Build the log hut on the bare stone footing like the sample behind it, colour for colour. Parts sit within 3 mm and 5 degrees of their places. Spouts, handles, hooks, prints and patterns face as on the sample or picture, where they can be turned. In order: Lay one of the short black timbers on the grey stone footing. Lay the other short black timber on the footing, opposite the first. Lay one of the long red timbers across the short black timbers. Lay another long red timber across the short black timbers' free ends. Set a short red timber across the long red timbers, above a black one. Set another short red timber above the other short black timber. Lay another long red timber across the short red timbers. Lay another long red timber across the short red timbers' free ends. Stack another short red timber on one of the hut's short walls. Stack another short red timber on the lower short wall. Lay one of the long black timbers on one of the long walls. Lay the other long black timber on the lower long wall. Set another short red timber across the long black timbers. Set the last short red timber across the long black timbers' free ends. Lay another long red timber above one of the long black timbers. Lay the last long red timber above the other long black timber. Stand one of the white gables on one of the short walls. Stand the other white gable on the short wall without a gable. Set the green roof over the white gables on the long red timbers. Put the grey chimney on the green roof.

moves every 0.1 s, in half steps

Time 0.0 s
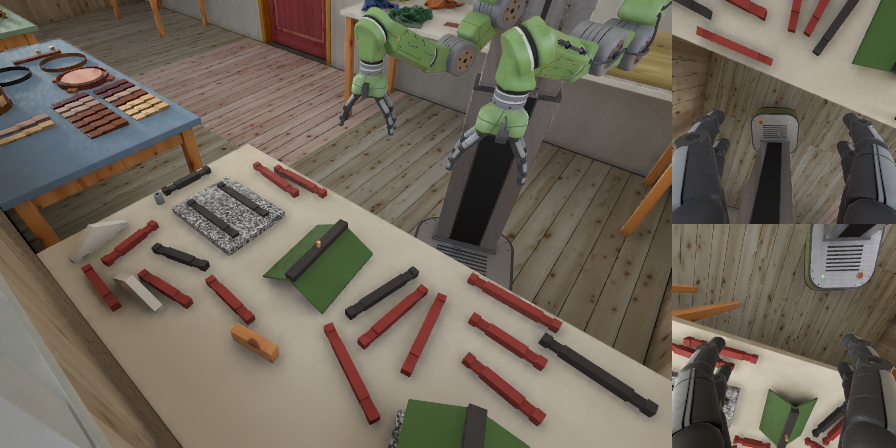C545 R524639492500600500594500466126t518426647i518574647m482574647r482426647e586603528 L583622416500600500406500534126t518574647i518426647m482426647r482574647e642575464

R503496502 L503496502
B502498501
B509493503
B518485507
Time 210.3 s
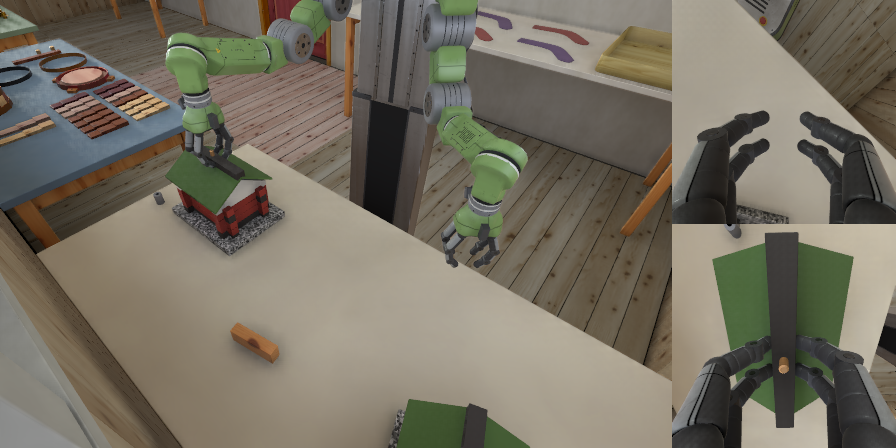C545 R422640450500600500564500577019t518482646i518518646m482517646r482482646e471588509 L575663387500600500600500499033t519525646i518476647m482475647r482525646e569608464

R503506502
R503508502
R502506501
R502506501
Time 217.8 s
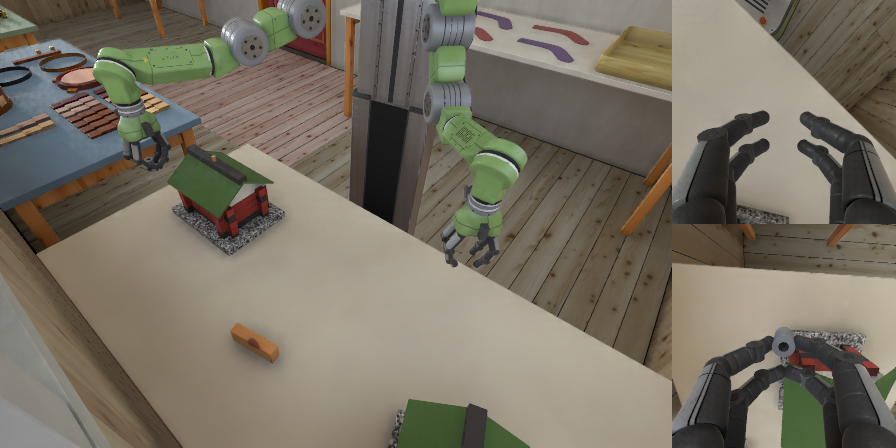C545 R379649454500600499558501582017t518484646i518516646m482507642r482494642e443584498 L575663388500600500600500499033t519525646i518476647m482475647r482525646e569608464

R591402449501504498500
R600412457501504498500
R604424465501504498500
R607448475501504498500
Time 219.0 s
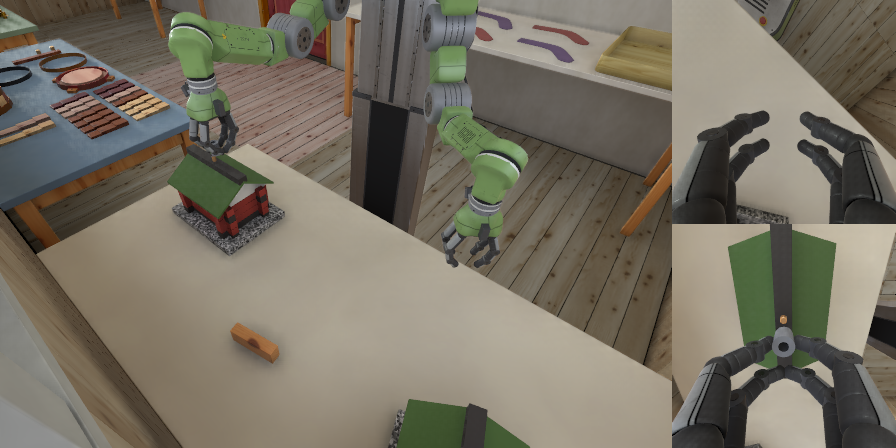C545 R430629444500600500563500577017t518484646i518516646m482507642r482494642e471583506 L575663388500600500600500499033t519525646i518476647m482475647r482525646e569608464

R502498501
hold
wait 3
R500498503
hold
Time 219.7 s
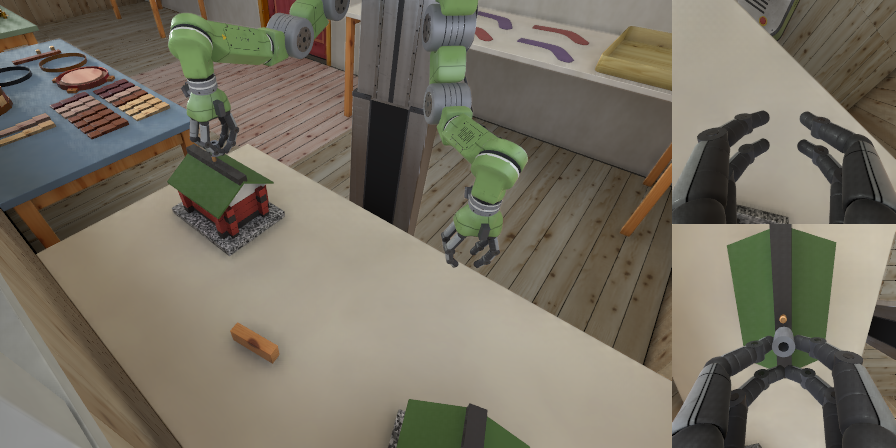C545 R430630444500600500563499577017t518484646i518516646m482507642r482494642e471583506 L575663388500600500600500499033t519525646i518476647m482475647r482525646e569608464

hold
hold
R498498506
R494498508
R493498509497502500500
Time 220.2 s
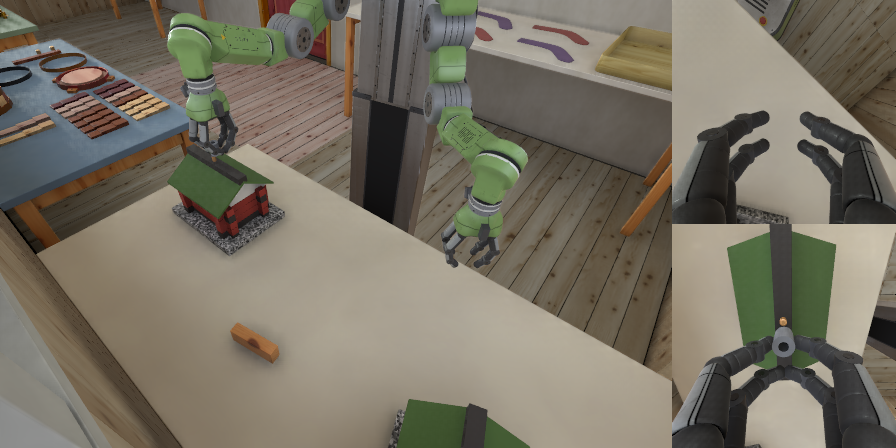C545 R429630445500600500563500577017t518484646i518516646m482507642r482494642e471584507 L575663387500600500600500499033t519525646i518476647m482475647r482525646e569608464

R493500509
R491500511
R490500510
R493502509
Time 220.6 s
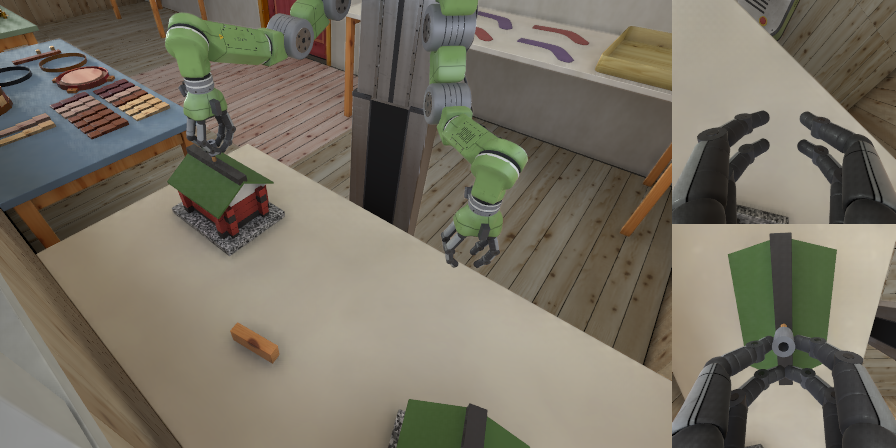C545 R427630446500600499564500577017t518484646i518516646m482507642r482494642e471584507 L575663388500600500600500499033t519525646i518476647m482475647r482525646e569608464

R495504506
R498508506
R499508504
R500508503
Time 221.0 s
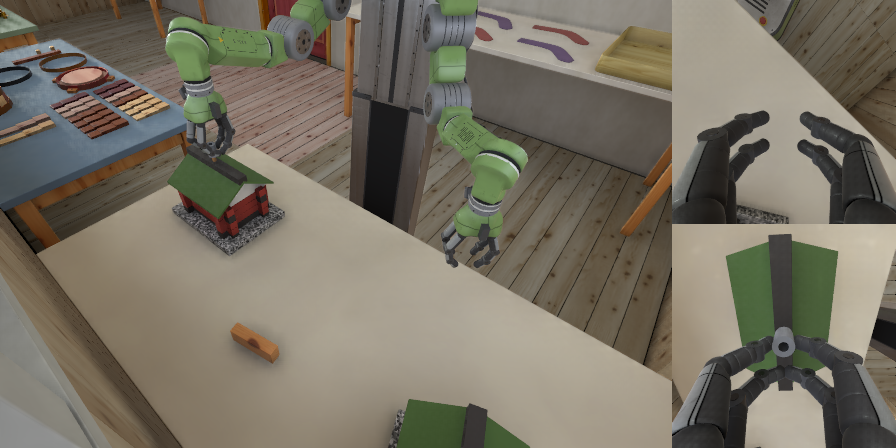C545 R426632447500600499564500577017t518484646i518516646m482507642r482494642e471585508 L575663387500600500600500499033t519525646i518476647m482475647r482525646e569608464

R500508503
R500510503
R500508503
R502508501
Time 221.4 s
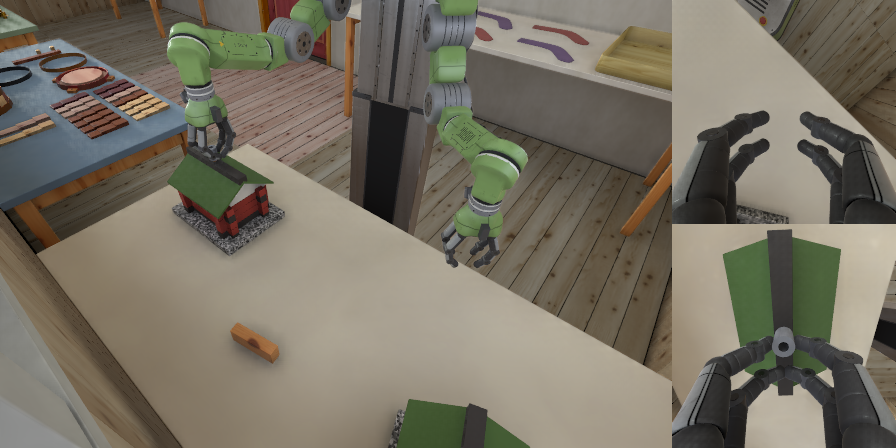C545 R426635447500600499564500577017t518484646i518516646m482507642r482494642e471586508 L575663387500600500600500499033t519525646i518476647m482475647r482525646e569608464

R502508501
R500508503
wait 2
R500498503t500510496i500485494m500495498r500505498
Rt500504498i500494498m500498499r500502499
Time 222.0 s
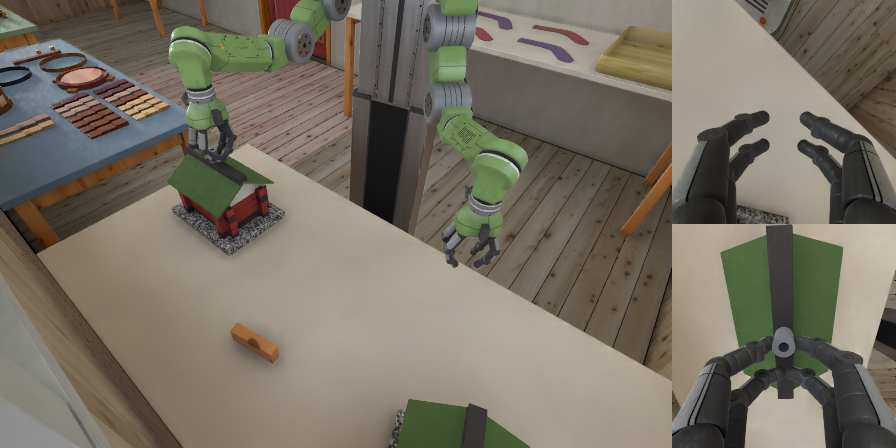C545 R426636447500600499564501577016t518484646i518516646m482507642r482494642e471587508 L575663388500600500600500499033t519525646i518476647m482475647r482525646e569608464

R499496502t500499500i500501500m500501500r500499500
Rt500499500i500501500
Rt500499500i500501500m500502500r500498500
Rt500498500i500502500m500502500r500498500
R500494503t500496500i500504500m500505501r500495501
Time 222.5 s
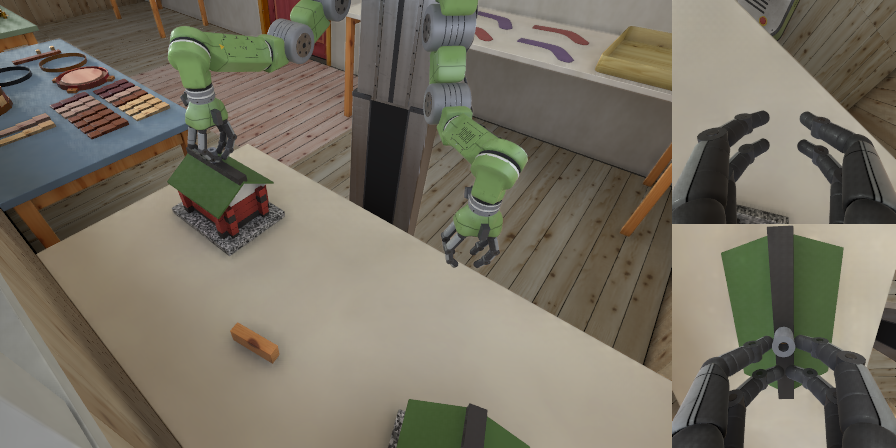C545 R426636447500600499564500577022t518481646i518519646m482509642r482492642e471587508 L575663387500600500600500499033t519525646i518476647m482475647r482525646e569608464

R503490502t500490500i500510500m500515503r500484503
R503482502t500485500i500515500m500522503r500477503
R503472502t500485500i500516500m500523503r500477503
R516456505i500510501r500484502e504494501
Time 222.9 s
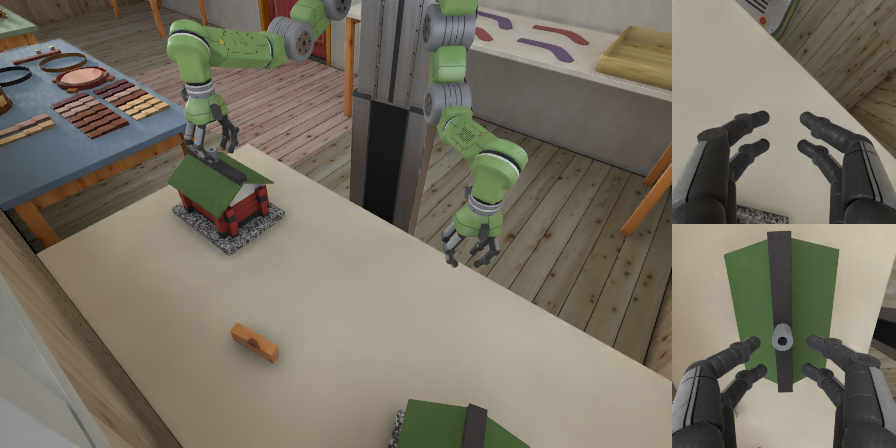C545 R427632447500600499564501577054t518465646i518535646m482532646r482469646e471586508 L575663387500600500600500499033t519525646i518476647m482475647r482525646e569608464

R535444507i500505500m500509501r500491501e512492507
R565458511i500502500e525500520
R592476516r500498500e535510533
R611492521e539516544
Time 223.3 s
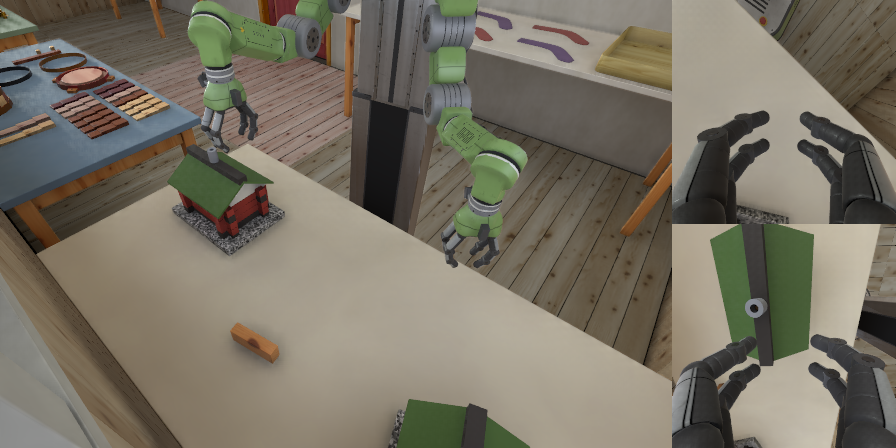C545 R441625449499600499564501577060t518462646i518538647m482537647r482463646e476586512 L575663388500600500600500499033t519525646i518476647m482475647r482525646e569608464

R616496520
R603498518
R584498516
R553500511
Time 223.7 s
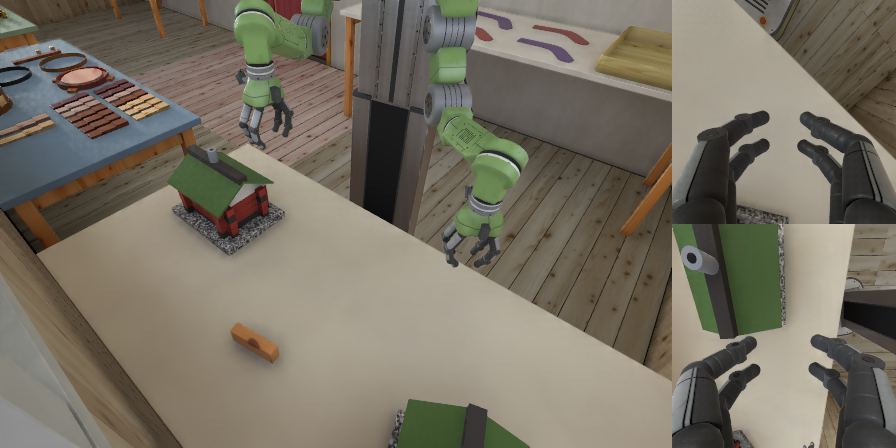C545 R461625452499600499564501577060t518462646i518538646m482538647r482463646e482588521 L575663388500600500600500499033t519525646i518476647m482475647r482525646e569609464

R528500507
R510498503
hold
hold
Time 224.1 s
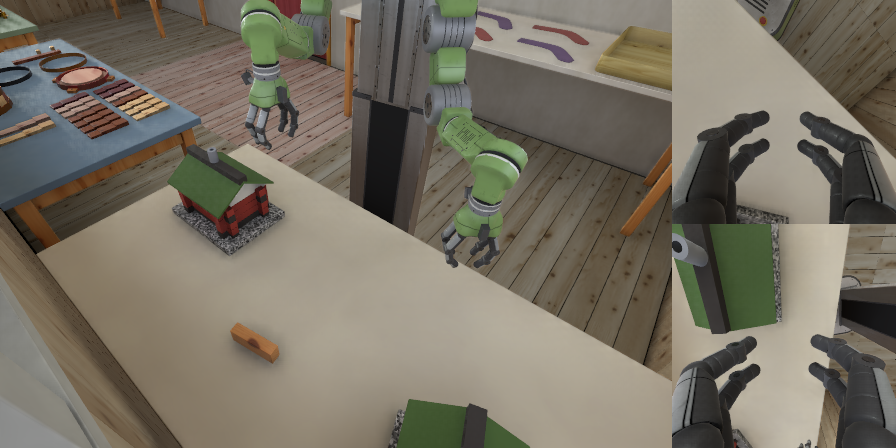C545 R463625452500600499564501577060t518462646i518538646m482538647r482463646e482588523 L575663387500600500600500499033t519525646i518476647m482475647r482525646e569609464

hold
hold
hold
hold
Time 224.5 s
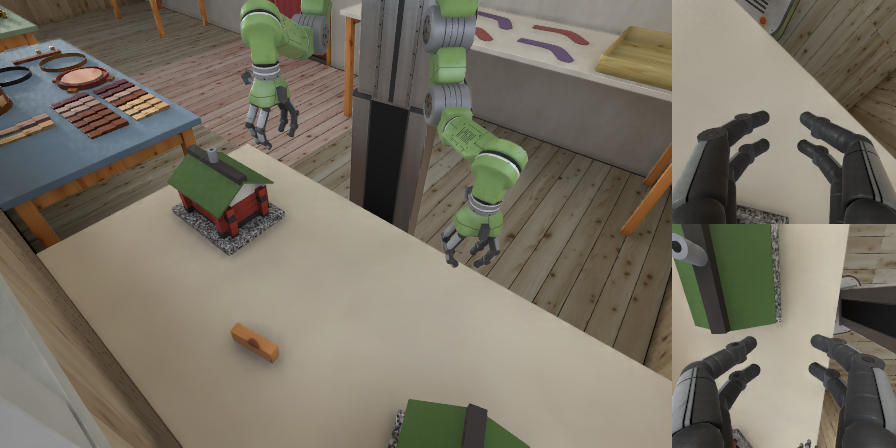C545 R463625452500600499564500577060t518462646i518538646m482538647r482463646e482588523 L575663388500600500600500499033t519525646i518476647m482475647r482525646e569609464

hold
hold
hold
hold
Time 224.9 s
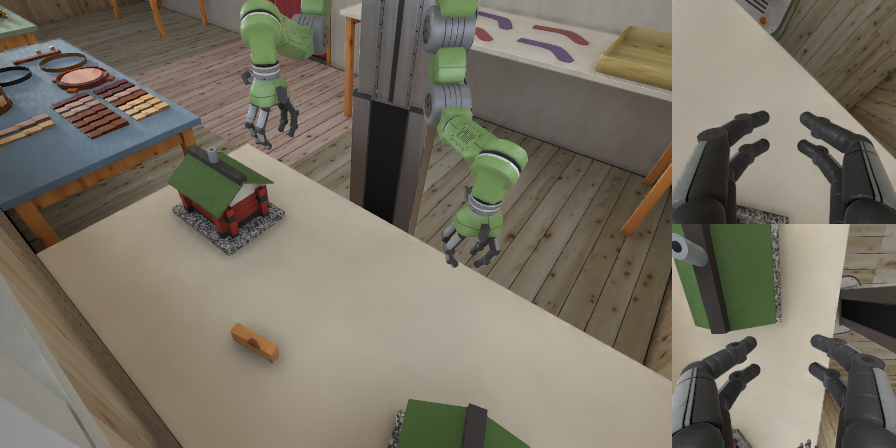C545 R463625452500600499564500577060t518462646i518538646m482538647r482463646e482588523 L575663387500600500600500499033t519525646i518476647m482475647r482525646e569609464

done
